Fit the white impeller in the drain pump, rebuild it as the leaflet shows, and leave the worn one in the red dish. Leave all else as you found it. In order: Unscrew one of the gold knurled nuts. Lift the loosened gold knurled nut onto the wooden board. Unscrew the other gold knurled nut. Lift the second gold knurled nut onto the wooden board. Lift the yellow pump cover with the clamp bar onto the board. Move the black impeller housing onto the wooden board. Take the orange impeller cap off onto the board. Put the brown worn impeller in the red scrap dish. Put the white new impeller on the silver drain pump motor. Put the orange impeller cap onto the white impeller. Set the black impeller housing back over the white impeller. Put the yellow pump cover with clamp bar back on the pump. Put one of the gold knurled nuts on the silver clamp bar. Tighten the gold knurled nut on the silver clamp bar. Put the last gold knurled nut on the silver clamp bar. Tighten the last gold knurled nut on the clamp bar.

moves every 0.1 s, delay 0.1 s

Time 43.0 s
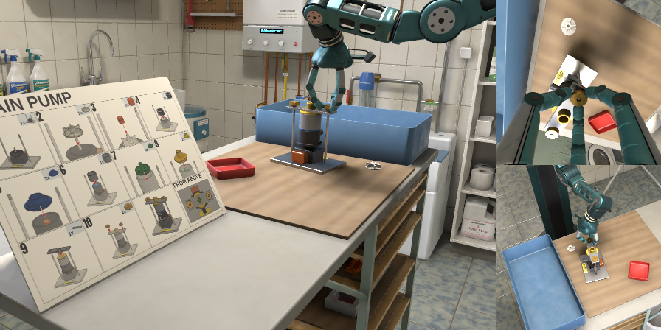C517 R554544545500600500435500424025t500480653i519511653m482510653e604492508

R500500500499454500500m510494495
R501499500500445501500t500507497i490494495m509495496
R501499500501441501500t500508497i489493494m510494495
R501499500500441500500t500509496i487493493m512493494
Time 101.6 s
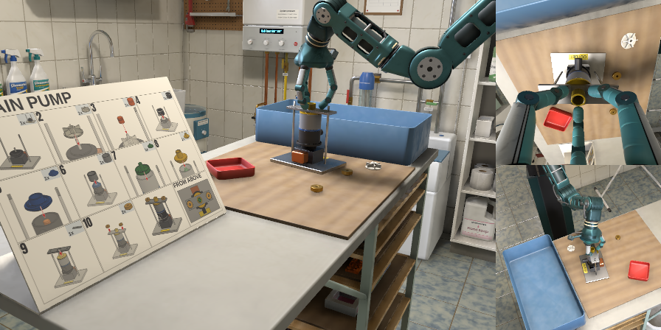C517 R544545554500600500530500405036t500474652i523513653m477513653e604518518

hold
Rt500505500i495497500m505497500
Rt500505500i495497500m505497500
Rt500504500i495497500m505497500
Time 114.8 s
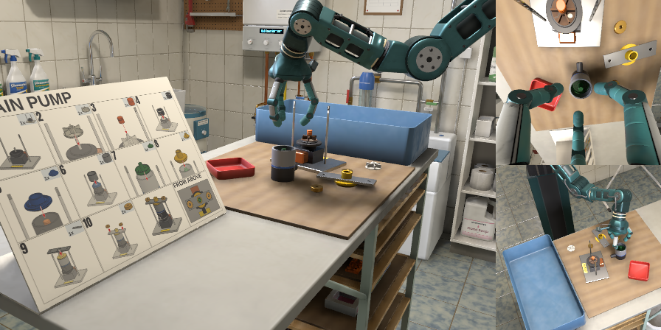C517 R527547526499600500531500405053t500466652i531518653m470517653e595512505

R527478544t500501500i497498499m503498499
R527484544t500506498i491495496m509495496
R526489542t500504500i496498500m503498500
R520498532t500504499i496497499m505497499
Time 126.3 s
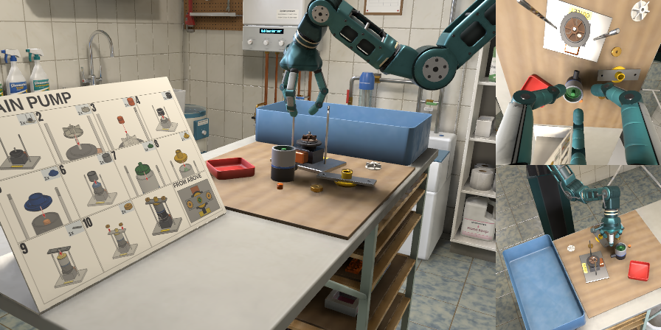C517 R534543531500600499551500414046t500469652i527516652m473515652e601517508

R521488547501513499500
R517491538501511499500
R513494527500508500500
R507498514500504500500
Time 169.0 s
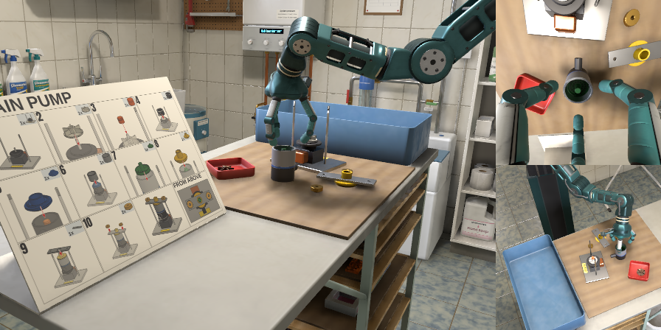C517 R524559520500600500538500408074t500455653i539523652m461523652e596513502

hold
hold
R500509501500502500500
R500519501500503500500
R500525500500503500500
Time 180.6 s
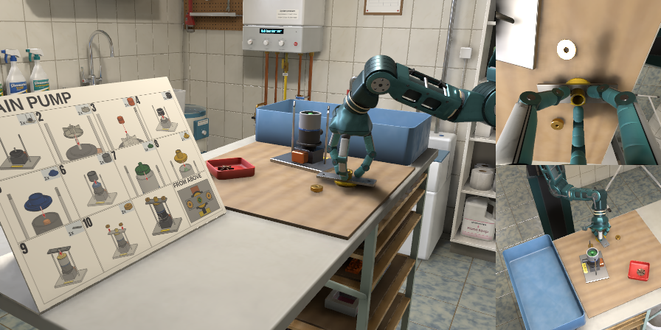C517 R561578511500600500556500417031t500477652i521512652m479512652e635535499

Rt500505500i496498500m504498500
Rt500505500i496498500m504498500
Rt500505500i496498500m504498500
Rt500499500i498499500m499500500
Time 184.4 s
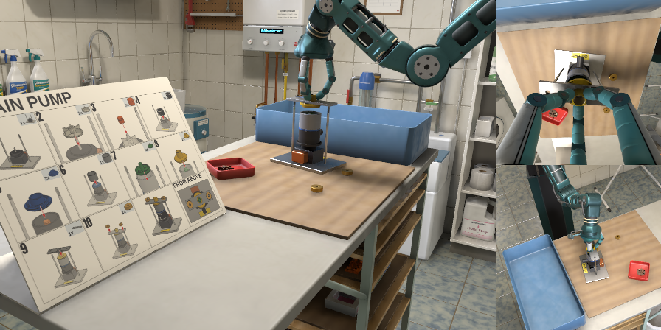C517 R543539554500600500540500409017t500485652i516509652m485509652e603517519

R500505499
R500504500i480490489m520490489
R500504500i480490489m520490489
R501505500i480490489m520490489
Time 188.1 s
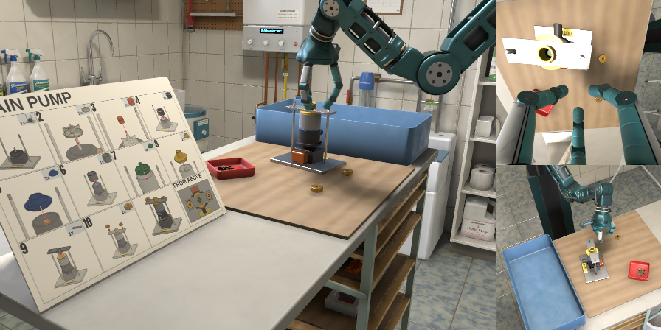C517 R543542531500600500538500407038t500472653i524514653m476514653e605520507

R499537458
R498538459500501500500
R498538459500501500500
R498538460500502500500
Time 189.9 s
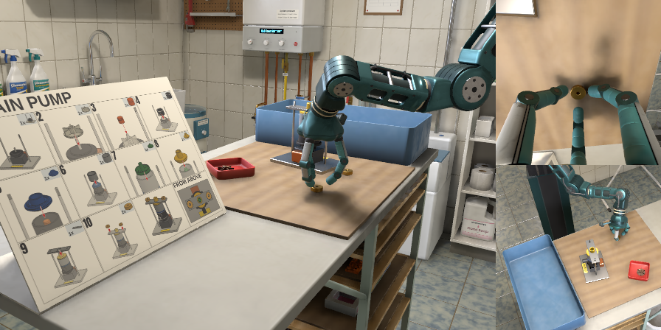C517 R541579497500600500534500406038t500473653i523513652m476514653e612525492

R500510500
R500503500
hold
Rt500504500i498499500m503498500
Rt500506500i496498500m505497500
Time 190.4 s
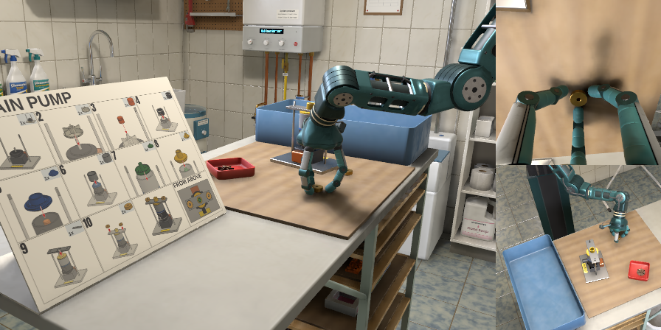C517 R541582497500600500534500406037t500473653i523513652m476514653e612525492

Rt500506500
Rt500506500i496498500m505497500
Rt500506500i496498500m505497500
Rt500506500i496498500m505497500
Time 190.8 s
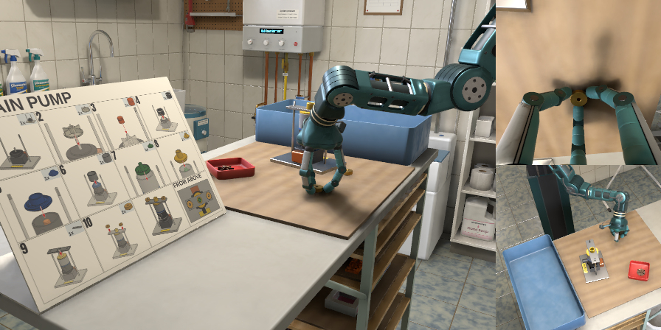C517 R541582497500600500534500406026t500479653i520511652m481511653e612525492

Rt500503498i498499499m503498498
Rt500507496i492496496m508495495
Rt500511494i487493493m513492492
Rt500512494i486492492m515492492
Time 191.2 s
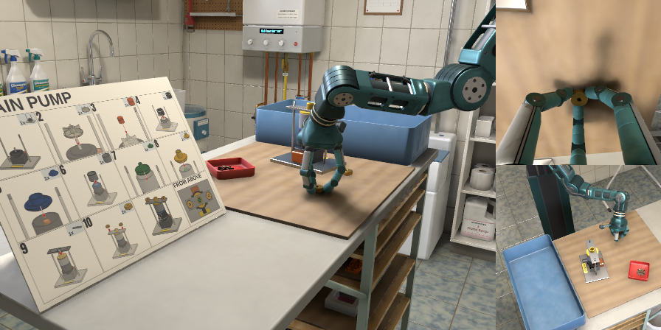C517 R541582497500600500534500406023t500481653i518511652m483510653e612525492

Ri487492493m514492493
Rt500511495
hold
hold
R500487500
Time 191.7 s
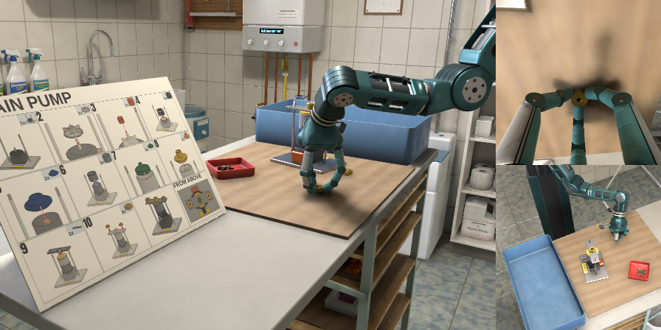C517 R541582497500600500534500406022t500482652i517510652m483510652e612525492

R500474502
R499462508500498500500
R498458517500496500500
R497458529500493500500
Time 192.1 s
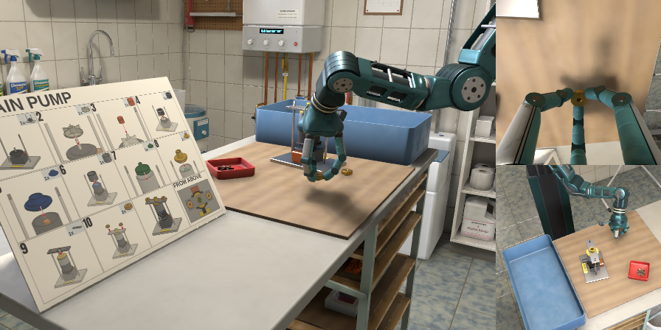C517 R541573499500600500535500406022t500482652i517510652m483510652e612525493

R496463538500491500500
R495467543500489500500
R494470545500489500500
R495472546500489500500
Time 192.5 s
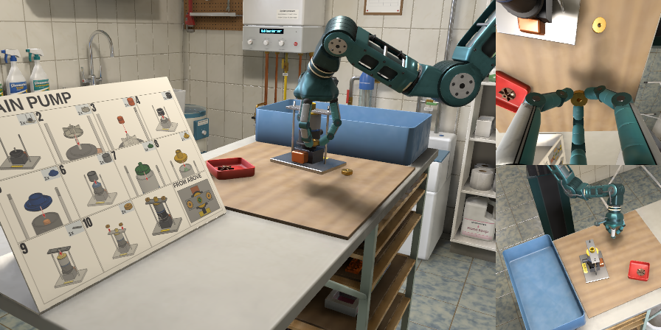C517 R539557513500600500546500411022t500482652i517510652m483510652e609524499

R495473546500488500500
R495474548500488500500
R494475548501488500500
R494477550501488500500
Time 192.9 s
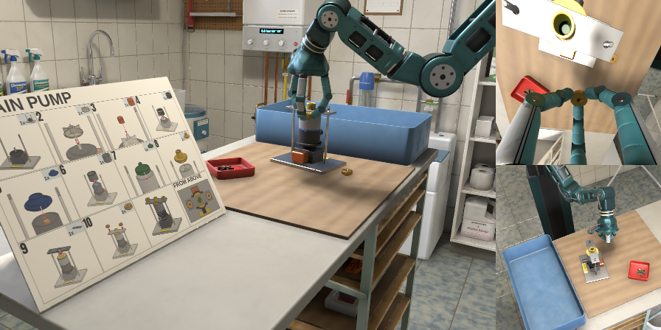C517 R537546532500600499561500421022t500482652i517510652m483510652e605520509

R494479549500487500500
R495482548500488500500
R495485545500489501500
R497494534500492501500
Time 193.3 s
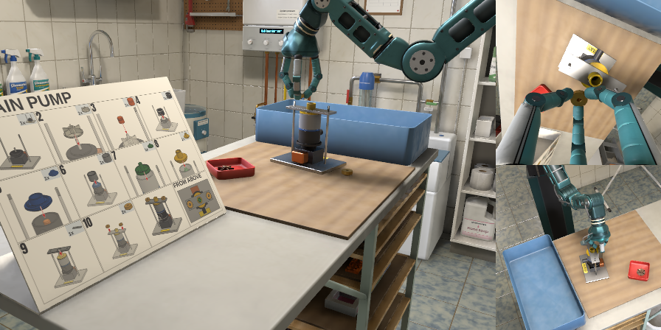C517 R534537553500600500574500433022t500482652i517510652m483510652e600513521

R498502520500495500500
R499504508
hold
R500500499501500501500
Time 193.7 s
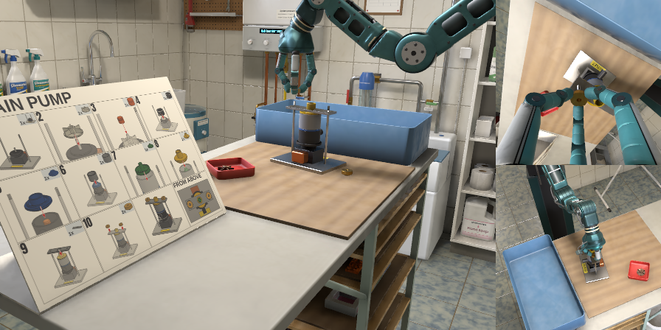C517 R533536563501600499579499439022t500482652i517510652m483510652e599510527

hold
hold
hold
hold
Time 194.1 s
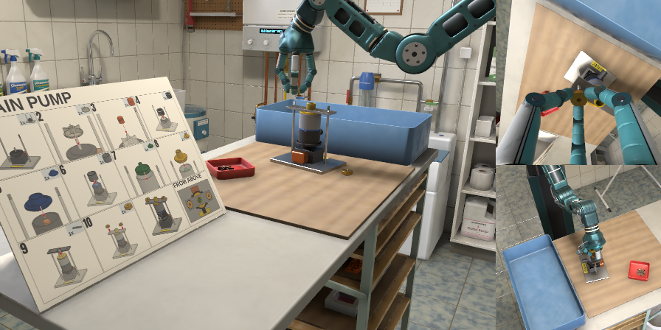C517 R533536563500600500579500439022t500482652i517510652m483510652e600510527

R500501500
R500503500
R500505500
R501505500
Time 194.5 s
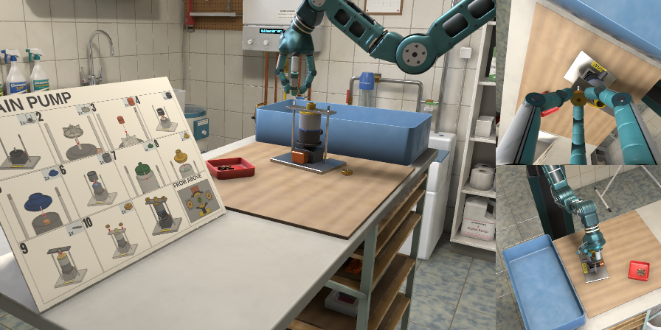C517 R533537563500600500579500439022t500482652i517510652m483510652e600511527

R501505500
R500505500
R500505500
R500505500
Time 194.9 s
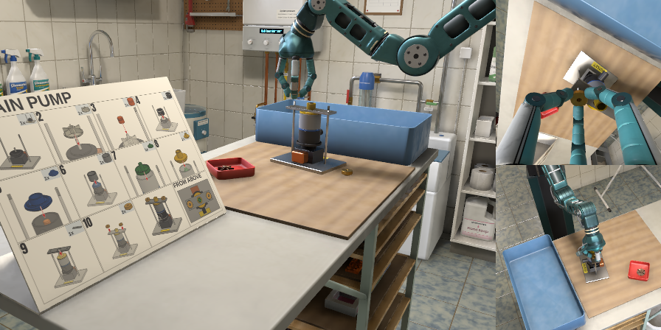C517 R533539563500600500579500439022t500482652i517510652m483510652e601511527

R500505500
R500505500
R500505500
R500505500
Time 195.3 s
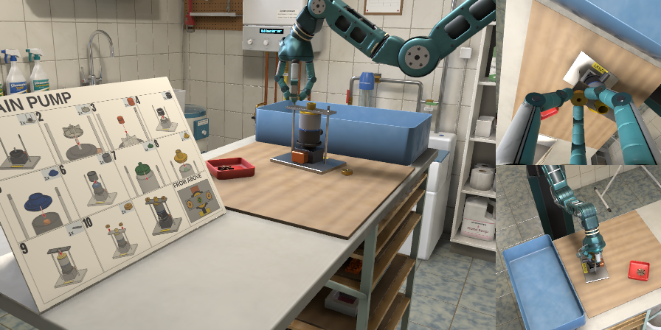C517 R533542563500600500579500439022t500482652i517510652m483510652e601512526

R500505500
R500505500
R500503500
R500501500
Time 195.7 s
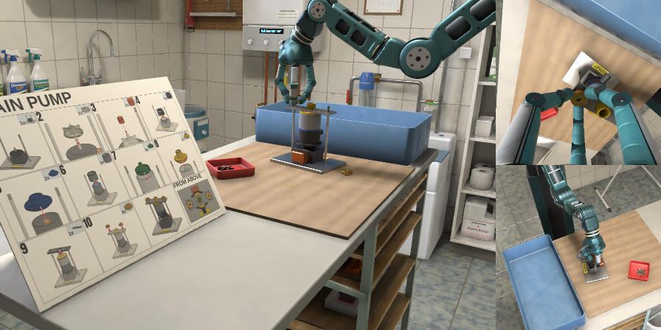C517 R533544563500600500579500439022t500482652i518510652m483510652e602513526

hold
hold
R500500500499520500500
R500500501499540500500
R500501501500553499500
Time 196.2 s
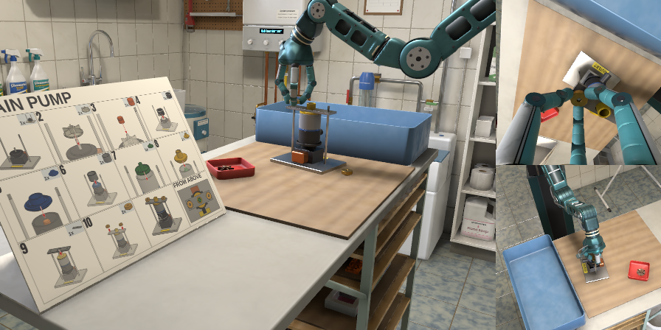C517 R533544563500600500573500432022t500482652i517510652m483510652e601512525

R501500500500556499500
R501500500501559500500
R500501500501558500500
R500500500500557499500
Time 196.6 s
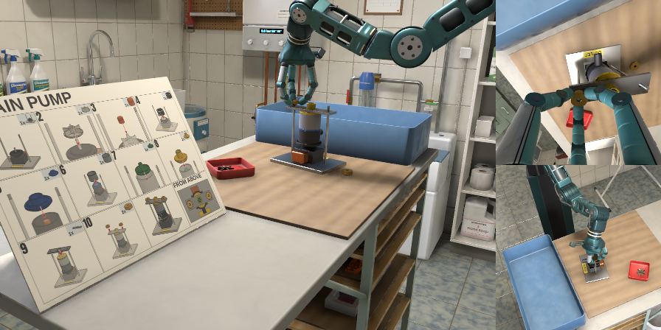C517 R533544563500600499503499400022t500482652i517510652m483510652e593505524

R501500500500552499500t500508497i490495496m511494495
R501500501500534500500t500503499i496498499m504498499
R500500500500513500500t500499500i501500500m499500500
R500500500500485500500t500499500
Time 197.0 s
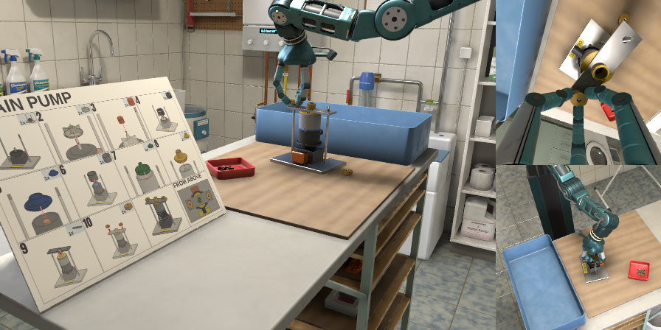C517 R534544563500600500438500422022t500482652i518510652m483510652e585491526

R500501499500462500500t500498500i501501500m498501500
R500501499500448500500t500498500i502501500m498501500
R500500499500443500500t500497499i503502499m497502499
R500500500500442500500t500497499i502501499
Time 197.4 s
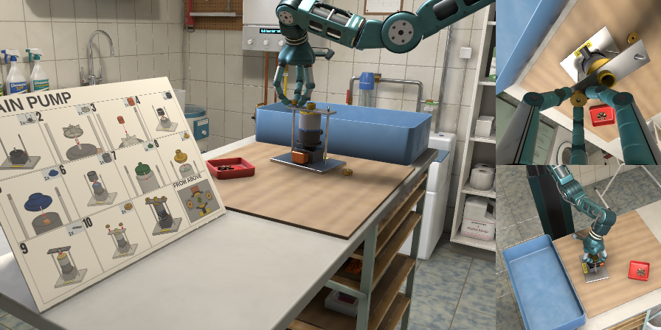C517 R534544563500600499476499403028t500479653i520511652m481511653e590501524

R501500500500442500500t500504500i498499501m503498500
R501500501500443501500t500504500m503498500
R501500501500448501500t500504500
R500500501500466501500t500499499i495497499m504498500
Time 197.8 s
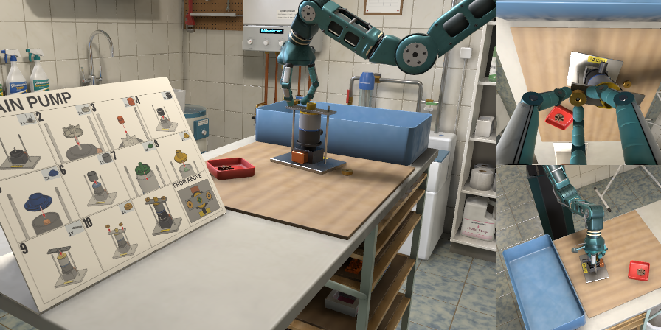C517 R534544563501600500556499417027t500479653i520512653m481511652e599511524

R500500500500487500500i495497499m500500501
R500500499500515500500i498499500
R500500499500538500500t500505499i495497497m505497497
R500500500500552500500t500510497i490494494m511494494
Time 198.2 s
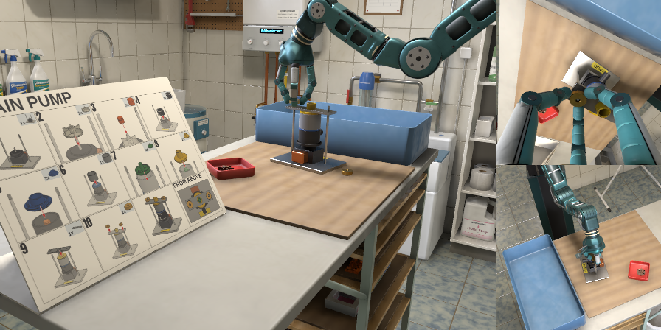C517 R534544563500600500573500431026t500478652i517510653m481511653e601513525

R499500500500557500500t500513495i486492492m514492492
R499500500500559500500
R499499500501559499500m513493494
R499499500501558499500
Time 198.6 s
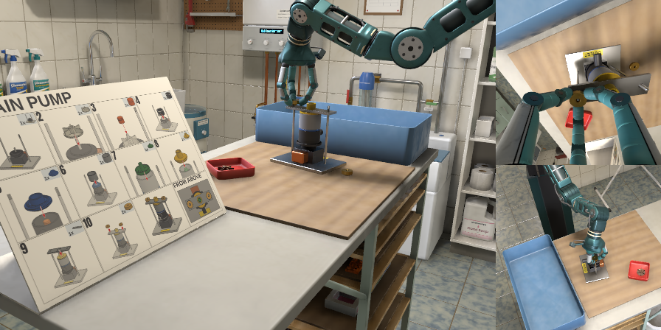C517 R534544563499600499504499400022t500480652i516509652m483510652e594506523

R499499500501553499500t500508497i490494495m510495496
R500499501500535500500t500503499i496498499m503498499
R500499501500513500500t500499500i501500500m499500500
R500499501500485500500t500499500m499501500
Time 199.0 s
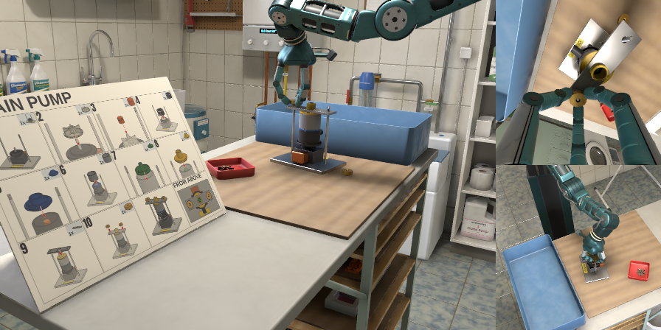C517 R534544563500600500438500421023t500480652i517510652m483510652e585491526

R500500500500463500500t500498499i501501499m498501499
R501501500500449500500t500498499i501501499
R501500500500443500500t500498500m498501500
R501500500500441500500i501501500
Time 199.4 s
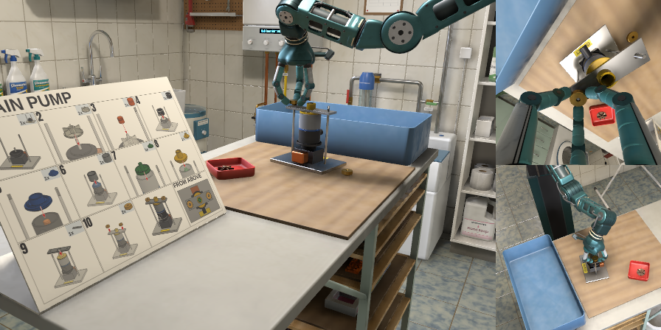C517 R533544563500600499476499403028t500477652i519511652m481511652e590501524

R501500500500442500500t500500501i499499501m501500501
R501500501501443500500t500503501i497498501m503498501
R500500501501448501500t500504500
R500500501500466501500t500505500i495497500m504497500
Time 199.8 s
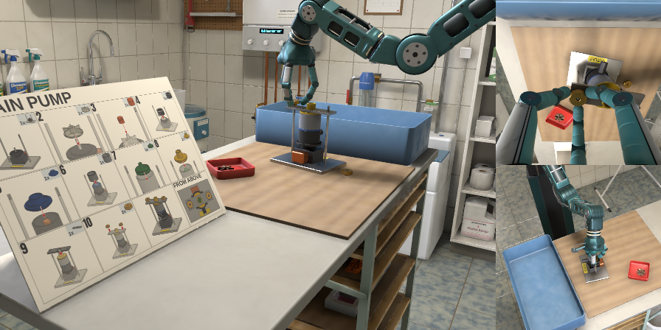C517 R534544563501600500556499417028t500477652i519511653m481511653e599511524

R501500501500488500500t500501500i497499499m502499499
R501501500500515500500t500504498i493496496m507496496
R500501499499538500500t500507496i489494494m512493494
R500500499499552500500t500508496
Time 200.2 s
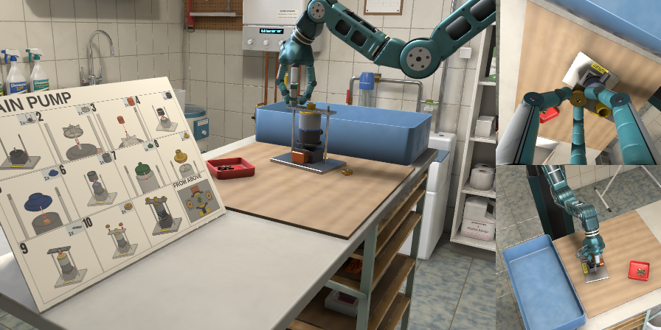C517 R534544563500600500573500431024t500479653i517510653m482511653e601513525

R500500500500557499500
R499500500501559499500t500509496i488494494m512493494
R499499500501559499500t500510496i487493493m514492493
R500499500501557500500i486492493
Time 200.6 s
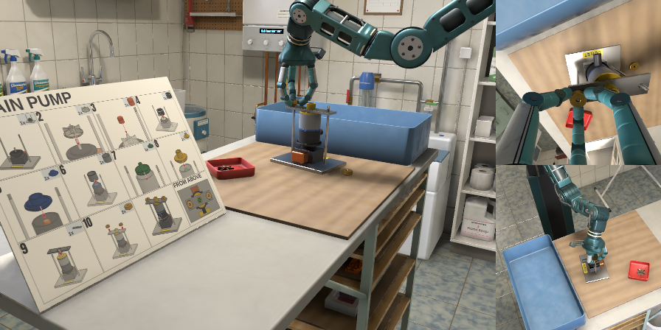C517 R534544563500600499503499400023t500480652i517510652m483510652e593505523

R500499500500552500500t500508497i490494495m511494495
R500499500500535499500t500502499i496498498m504498498
R500499501500516499500t500499500i501500500m499500500
Rt500498500i501501500m499501500
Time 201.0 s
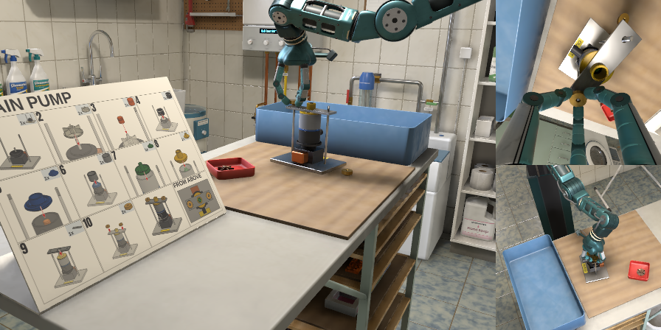C517 R534544563500600500438500422023t500480652i517510652m483510652e585491526

R500499500500501500500t500498500i501501500m498501500
R500500500t500498500i501501500m498501500
Rt500498500i502501500m498501500
R500500500500497500500t500499500
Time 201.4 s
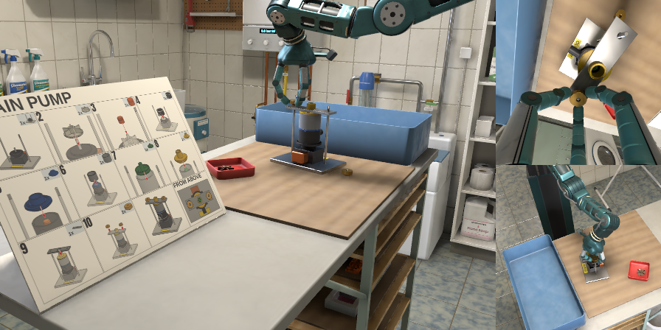C517 R534544563500600500435500424028t500477652i519511653m480511653e584489527

R500500500500480500500i502501500m498501500
R500500500500461500500t500499500
R501501499500449500500
R501500499500443500500
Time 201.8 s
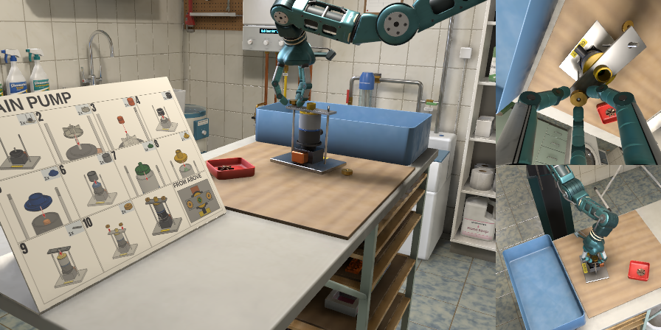C517 R533544563500600500458500409032t500476652i521512653m478512653e587496525

R501500500500442500500
R501500501500442501500t500502501i497498500m503498500
R501500501500443501500t500504501i495497500m505497500
R501500501500448500500t500505500
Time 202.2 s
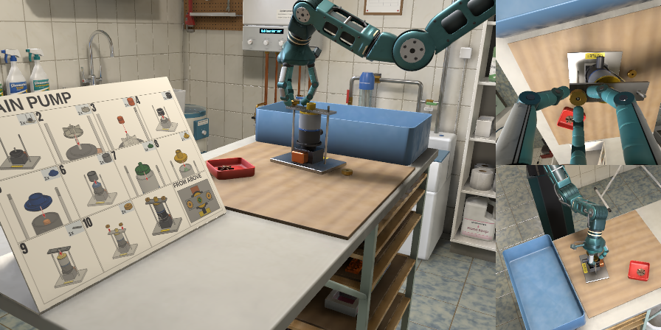C517 R533544563500600500538499407032t500476652i521512653m478512653e597509523

R500500501500466500500t500506500i495497500m505497500
R500500501500488501500t500502499i498499499m502499499
R500501500500515500500t500505497i492496496m507496496
R501501499500537500500t500509495i488493493m512493493
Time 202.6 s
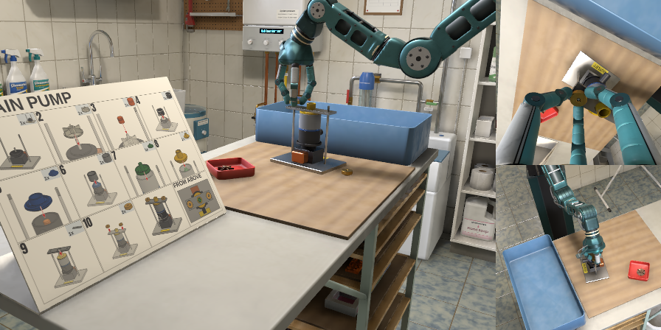C517 R533544563500600500578500437025t500480653i518510654m482511653e602513526

R500500499500551500500t500508497i489494495m511494495
R500500500500557500500t500509496i489494494m512493494
R500499500500560500500t500510496i487493494m513493494
R499499500500559499500t500511496i486492493m514492493
